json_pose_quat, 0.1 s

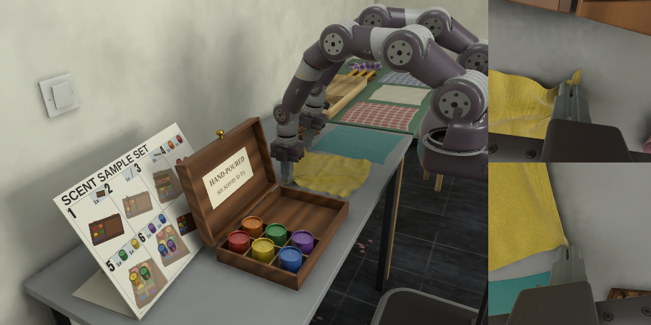R 549 -115 33, 13 5 -99, 99 1 13, 1. L 516 123 19, 1 0 -100, 100 0 1, 2. Base. Camera 16 1147 650, 48 -75 -45, -85 -52 -6
{"right": {"position": [0.549, -0.115, 0.033], "rotation": [0.027, 0.702, 0.709, 0.063], "gripper": 0.001}, "left": {"position": [0.516, 0.123, 0.019], "rotation": [0.004, 0.708, 0.706, 0.002], "gripper": 0.002}, "base": [0.000, 0.000, 0.000]}

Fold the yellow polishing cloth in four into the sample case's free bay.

{"right": {"position": [0.557, -0.115, 0.020], "rotation": [0.029, 0.702, 0.708, 0.064], "gripper": 0.000}, "left": {"position": [0.522, 0.123, 0.012], "rotation": [0.004, 0.708, 0.706, 0.005], "gripper": 0.017}}
